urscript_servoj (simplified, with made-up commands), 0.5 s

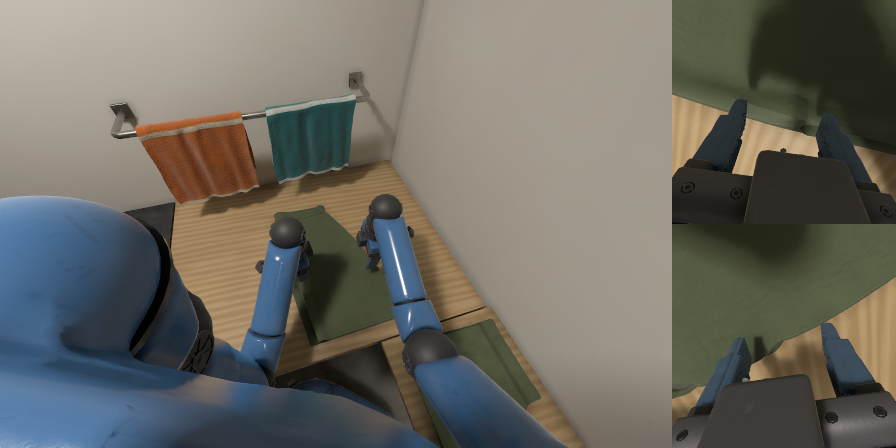R joints -35 34 74 5 -103 -89, 528 127 708, 1 11 -99, 81 58 8, 69. L joints 12 -5 128 -3 -113 -56, 402 295 709, 16 8 -98, -66 -73 -17, 69. Torso joints 646. Base. Head 25 52. Camera 98 32 1405, 56 26 -79, 42 -91 0
right: servoj([-0.6192, 0.5889, 1.2890, 0.0870, -1.8000, -1.5510])
right: rq_move(67)
left: servoj([0.2085, -0.0805, 2.2315, -0.0510, -1.9797, -0.9720])
left: rq_move(68)
set_torso([0.646])
set_base([0.000, 0.000, 0.0000])
set_head([0.4376, 0.9069])

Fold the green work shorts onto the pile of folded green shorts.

right: servoj([-0.6457, 0.6163, 1.2262, 0.0593, -1.7795, -1.6437])
right: rq_move(58)
left: servoj([0.2298, -0.1173, 2.2479, -0.0264, -1.9876, -1.0759])
left: rq_move(60)
set_base([0.000, 0.000, 0.0001])
set_head([0.4360, 0.9062])
